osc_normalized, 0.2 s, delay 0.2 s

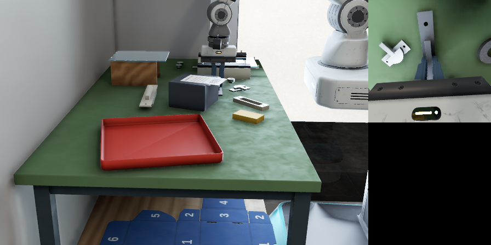R 470 78 17, 0 0 -100, 100 6 0, 10. Base. Camera 428 1509 402, 10 -93 -34, -99 -11 0

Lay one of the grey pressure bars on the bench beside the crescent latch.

[0.000, 0.000, 0.000, 0.000, 0.000, 0.000, 0.45, 0.000, 0.000, 0.000]
